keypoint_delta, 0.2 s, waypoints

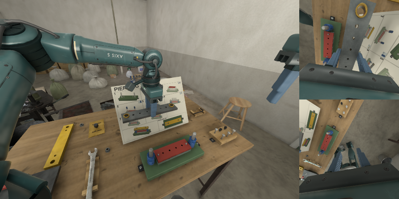R 308 115 183, 0 100 0, 91 0 -41, 46. L 4 268 345, 0 100 0, -37 0 93, 50. Base. Camera 473, 0 53 85, 100 0 0

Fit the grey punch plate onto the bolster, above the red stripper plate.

R500500499 L543525480504500491496500509 B500500500
